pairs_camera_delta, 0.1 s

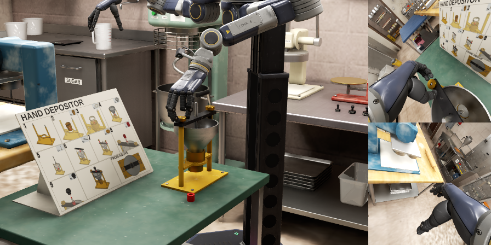R -311 -379 2254, -1 97 26, -97 6 -25, 96, tips 15 -12 123, 21 106 124, 4 106 125, -13 107 122, -28 104 102. L -8 -19 1649, 0 97 26, 68 -19 71, 34, tips 15 -22 124, 24 -71 125, 7 -71 126, -10 -40 66, -21 -39 59. Base. Camera 1419, 0 -97 -26

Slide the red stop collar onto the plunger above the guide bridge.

R: position x=+0 y=+0 z=+0 thumb thumb_x=+0 thumb_y=+0 thumb_z=+0 | L: position x=-3 y=-15 z=-7 rotation rx=+0.0 ry=-4.3 rz=-1.2 grip=+2 thumb thumb_x=+0 thumb_y=+1 thumb_z=+0 index index_x=+0 index_y=-1 index_z=+0 middle middle_x=+0 middle_y=-2 middle_z=+0 ring ring_x=+0 ring_y=+0 ring_z=+0 little little_x=+0 little_y=+0 little_z=+0 | base forward=+0 left=+0 turn_left=+0.0
